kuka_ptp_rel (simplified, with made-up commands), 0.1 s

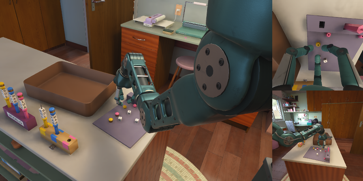R joints 58 34 73 8 -67 168, 382 -457 56, 1 1 -100, -68 73 0, 28, tips 0 -22 152, 19 11 152, -20 11 152. Torso joints 672. Base. Camera 158 244 614, 20 -80 -56, -96 -28 6

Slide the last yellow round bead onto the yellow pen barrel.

PTP_REL {A1 0.14, A2 -0.04, A3 -0.50, A4 0.03, A5 0.63, A6 -0.17}
GRIP(28.2)
